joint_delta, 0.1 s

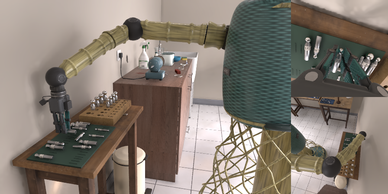R joints 97 18 59 69 109 66 65, 907 -54 50, -2 2 -100, -34 -94 -1, 18. Torso joints 693. Camera 631 942 510, -9 -95 -31, -100 9 0

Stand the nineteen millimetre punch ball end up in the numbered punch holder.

R542550489606421432576483
